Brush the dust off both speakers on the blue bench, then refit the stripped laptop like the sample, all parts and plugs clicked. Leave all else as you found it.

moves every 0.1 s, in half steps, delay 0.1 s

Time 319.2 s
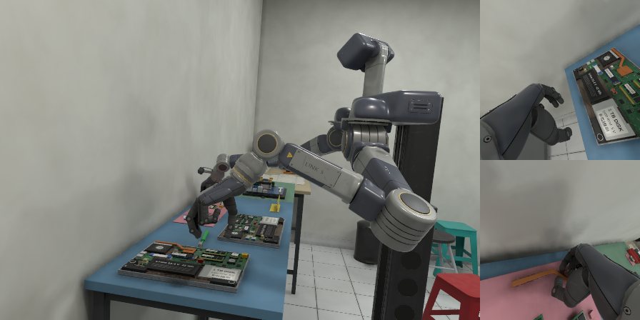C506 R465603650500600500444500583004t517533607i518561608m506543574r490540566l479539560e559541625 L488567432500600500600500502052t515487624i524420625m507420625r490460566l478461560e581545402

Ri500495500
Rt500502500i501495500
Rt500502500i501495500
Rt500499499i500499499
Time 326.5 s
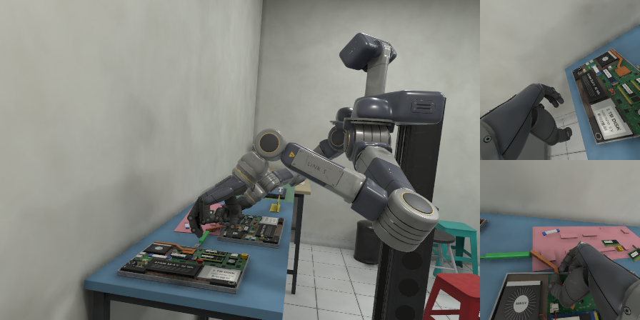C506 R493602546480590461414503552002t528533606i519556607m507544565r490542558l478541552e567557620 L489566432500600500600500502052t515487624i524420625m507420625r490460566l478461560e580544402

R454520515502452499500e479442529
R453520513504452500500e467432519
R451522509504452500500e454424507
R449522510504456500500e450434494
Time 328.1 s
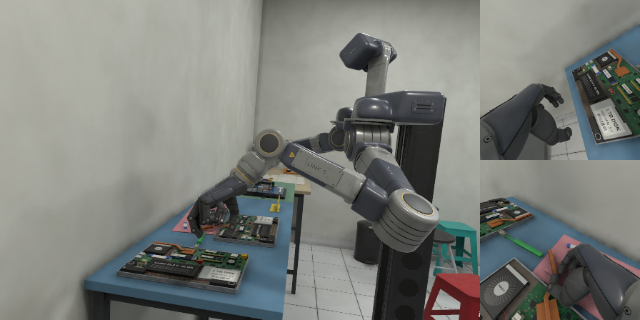C506 R480602547507590456401502488000t528532607i520550606m507544565r490543558l478541552e555532625 L489566432500600500600500502052t515487624i524420625m507420625r490460566l478461560e580544402

hold
hold
hold
hold
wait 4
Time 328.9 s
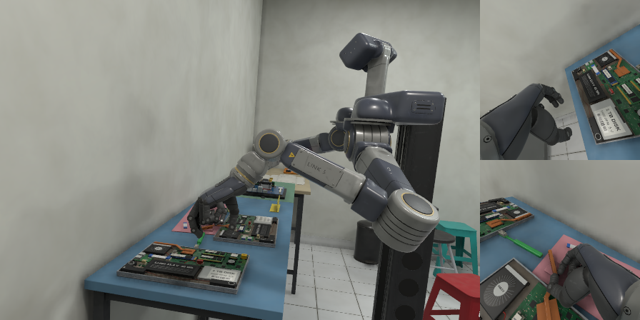C506 R480602547507590456401502488000t528532607i520550606m507544565r490543558l478541552e555532625 L489566432500600500600500502052t515487624i524420625m507420625r490460566l478461560e580544402

R490522516503500501500
hold
hold
hold
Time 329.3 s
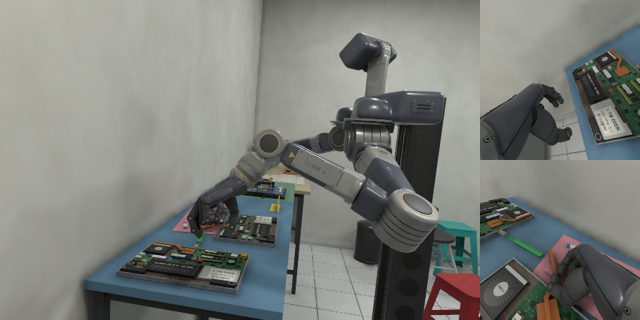C506 R480602547507590456401502488000t528532607i520550606m507544565r490543558l478541552e555532626 L489566432500600500600500502052t515487624i524420625m507420625r490460566l478461560e580544402

hold
R490514516t493507498
R492506515t493504498i499504501m500500503r500500502l501500501
R492492515t493500499i498510502m500499507r501497504l501498505
R493480513504498503500t493497500i498513502m500498506r500499504l500499503
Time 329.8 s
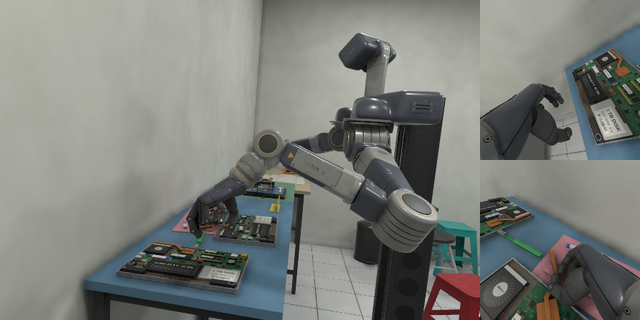C506 R479601547508590457401503488000t526533607i520551606m507544566r490542559l478541553e555532626 L488567432500600500600500502052t515487624i524420625m507420625r490460566l478461560e580545402

R500474504505484509500t494497500i498512502m500498504l501499505e498480505
R510476497508470516500t496498500i499506500m500500502r500500502l500499504e501482506
R512484494513458521500i500502500m500500502r500500502l501499503e506504504
R513494491514448522500m500501502r500500502l500500502e509522500
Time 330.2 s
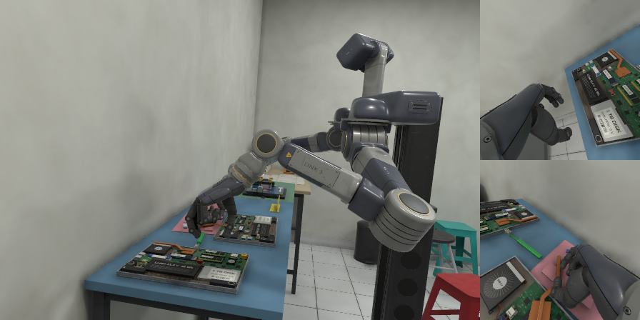C506 R479597548506593463404496472008t518530607i518564608m507543572r490541563l479539559e555528627 L488567432500600500600500502052t515487624i524420625m507420625r490460566l478461560e580545402

R512500492514444520500i500499500r500500502
R510498493516442519500
R513498491516440519500
R513500491515442517500r500499501
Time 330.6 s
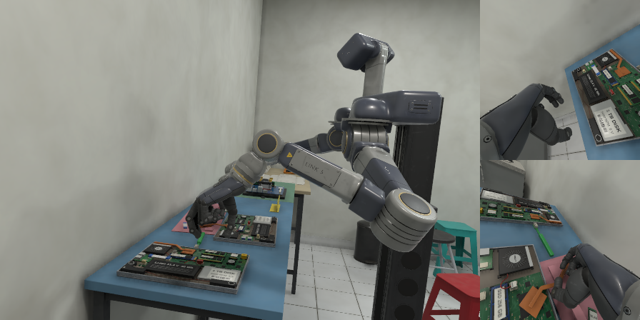C506 R481597546505597476425488434008t517530606i518564608m507543574r490541565l479539560e556534626 L488567432500600500600500502052t515487624i524420625m507420625r490460566l478461560e581544402

R513500491516442514500e477506476
R513498491517440512500e468494472
R511498490518440509500e465492466
R511500490517444507500e463490463
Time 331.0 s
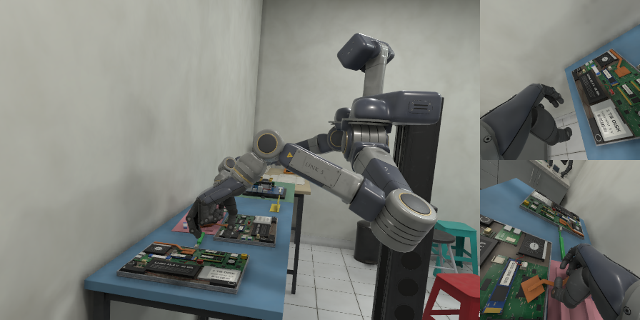C506 R484597545503599490463492408008t517530606i518564608m507543574r490540566l479539560e552536621 L488567432500600500600500502052t515487624i524420625m507420625r490460566l478461560e581545402

R510498493512456505500e471488470
R508498498508472503500
R504500500505486502500
hold
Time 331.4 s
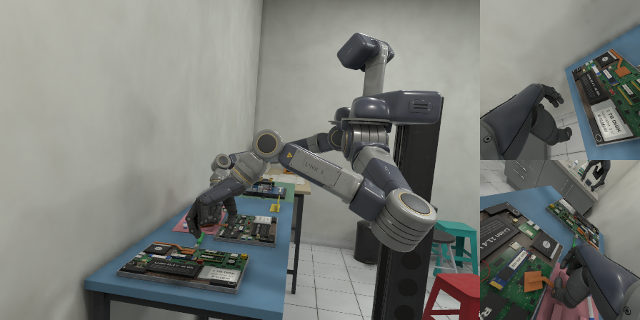C506 R485597544501600500492500400008t517530606i518564608m507543574r490540566l479539560e546534614 L488567432500600500600500502052t515487624i524420625m507420625r490460566l478461560e581544402

hold
R504500503500500500500
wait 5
R502500504
hold
hold
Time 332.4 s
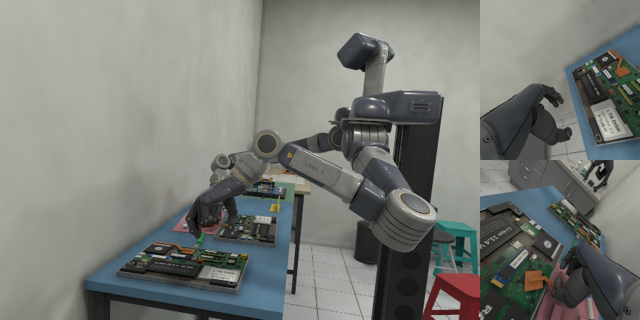C506 R485597544501600500492500400008t517530606i518564608m507543574r490540566l479539560e546534614 L488567432500600500600500502052t515487624i524420625m507420625r490460566l478461560e581544402

hold
R497496520500518500500
R492496538499536503500
R497510533499528503500
